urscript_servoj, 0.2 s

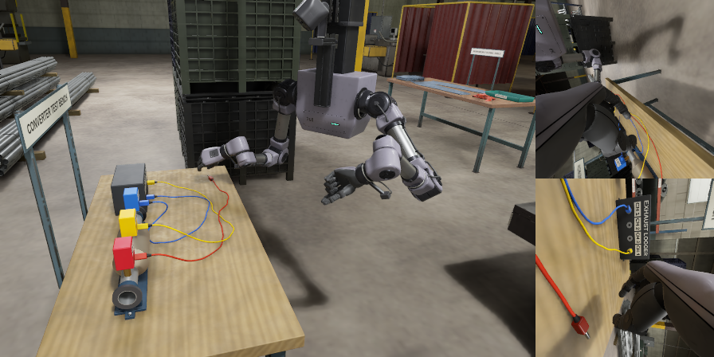R joints -16 14 124 -43 -83 9, 332 -476 78, -20 -72 -66, 93 -35 10, 18, tips 15 24 124, 22 69 125, 5 44 74, -11 40 65, -27 38 59. L joints 20 44 118 101 -94 -120, 478 246 197, 62 -52 -58, 73 65 20, 17, tips 15 -24 124, 22 -69 126, 5 -43 74, -11 -40 66, -27 -38 60. Torso joints 440. Base. Camera 1414 728 708, -73 -56 -39, -61 79 2
servoj([-0.2740, 0.2519, 2.1660, -0.7511, -1.4451, 0.1494]) # right
rq_move(208) # right
set_thumb([0.015, 0.024, 0.124]) # right
set_index([0.022, 0.069, 0.125]) # right
set_middle([0.005, 0.044, 0.074]) # right
set_ring([-0.011, 0.040, 0.065]) # right
set_little([-0.027, 0.038, 0.059]) # right
servoj([0.3548, 0.7594, 2.0599, 1.7679, -1.6396, -2.0930]) # left
rq_move(210) # left
set_thumb([0.015, -0.024, 0.124]) # left
set_index([0.022, -0.069, 0.126]) # left
set_middle([0.005, -0.043, 0.074]) # left
set_ring([-0.011, -0.040, 0.066]) # left
set_little([-0.027, -0.038, 0.060]) # left
set_torso([0.440])
set_base([0.000, 0.000, 0.0000])

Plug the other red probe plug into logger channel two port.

servoj([-0.2824, 0.1834, 2.1657, -0.8688, -1.5017, 0.2260]) # right
rq_move(207) # right
set_thumb([0.015, 0.023, 0.124]) # right
set_ring([-0.012, 0.040, 0.065]) # right
set_thumb([0.014, -0.024, 0.125]) # left
set_index([0.023, -0.069, 0.126]) # left
set_middle([0.005, -0.043, 0.073]) # left
set_ring([-0.012, -0.040, 0.065]) # left
set_little([-0.027, -0.038, 0.059]) # left
set_base([0.000, 0.000, -0.0003])
